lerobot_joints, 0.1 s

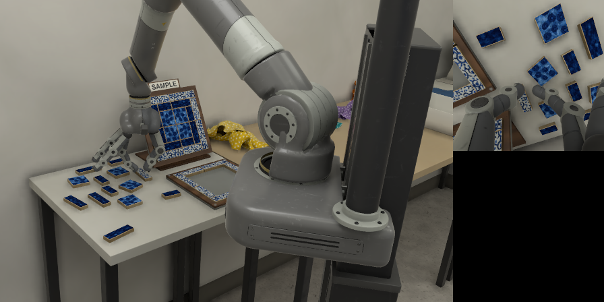R joints 28 47 -17 96 7 49 -91, 493 -371 863, -2 3 -100, 92 39 -1, 13, tips 0 -19 176, 30 122 159, 0 17 178, -30 125 157. Torso joints 793. Base. Camera 53 917 1482, 14 -91 -39, -98 -17 6
{"j1.pos": 28.2, "j2.pos": 46.6, "j3.pos": -16.8, "j4.pos": 96.3, "j5.pos": 6.6, "j6.pos": 48.5, "j7.pos": -90.6, "grip.pos": 8, "thumb_x.pos": 0.0, "thumb_y.pos": -19.0, "thumb_z.pos": 175.9, "index_x.pos": 30.3, "index_y.pos": 122.2, "index_z.pos": 159.3, "middle_x.pos": 0.0, "middle_y.pos": 16.8, "middle_z.pos": 177.8, "ring_x.pos": -30.3, "ring_y.pos": 124.6, "ring_z.pos": 156.9, "t1.pos": 792.7, "forward.pos": 0.0, "left.pos": 0.0, "turn_left.pos": 0.0}

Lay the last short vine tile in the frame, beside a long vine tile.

{"j1.pos": 32.9, "j2.pos": 47.5, "j3.pos": -12.8, "j4.pos": 93.1, "j5.pos": 1.4, "j6.pos": 48.5, "j7.pos": -104.0, "grip.pos": 8, "thumb_x.pos": 0.0, "thumb_y.pos": -19.0, "thumb_z.pos": 175.9, "index_x.pos": 30.3, "index_y.pos": 125.8, "index_z.pos": 155.7, "middle_x.pos": 0.0, "middle_y.pos": 17.2, "middle_z.pos": 177.9, "ring_x.pos": -30.3, "ring_y.pos": 124.1, "ring_z.pos": 156.7, "t1.pos": 792.8, "forward.pos": 0.0, "left.pos": 0.0, "turn_left.pos": 0.0}
